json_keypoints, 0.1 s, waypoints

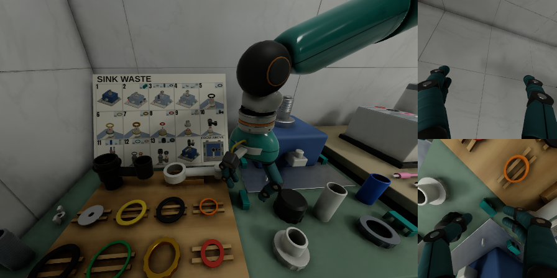R 346 -220 38, -1 -4 -100, 91 40 -3, 54, tips 0 -36 146, 12 35 147, -12 35 147. L 357 34 901, 91 40 -10, 0 -22 -97, 126, tips 0 75 145, 12 -74 147, -12 -74 147. Base. Head -27 29. Camera 186 -42 281, 78 -40 -48, -46 -89 0
{"right": {"points": [347.5, -215.4, 157.8, 312.4, -234.8, 38.9, 379.6, -205.1, 36.9], "thumb": [0.0, -35.8, 145.5], "index": [11.5, 34.8, 146.6], "middle": [-11.5, 34.8, 146.8]}, "left": {"points": [247.7, -13.9, 912.5, 356.9, 17.4, 829.9, 357.5, 50.2, 972.3], "thumb": [0.0, 75.1, 145.4], "index": [11.5, -74.1, 146.5], "middle": [-11.5, -74.1, 146.5]}, "base": [0.0, 0.0, 0.000], "head": [-0.474, 0.498]}

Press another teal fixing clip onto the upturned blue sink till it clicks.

{"right": {"points": [345.1, -218.7, 169.6, 309.8, -211.6, 49.5, 380.6, -229.8, 49.8], "thumb": [0.0, -36.0, 145.5], "index": [11.5, 35.0, 146.5], "middle": [-11.5, 35.0, 146.7]}, "left": {"points": [248.1, -13.4, 912.5, 357.4, 17.9, 829.9, 357.9, 50.7, 972.2]}, "base": [-0.7, -0.2, 0.000], "head": [-0.465, 0.496]}
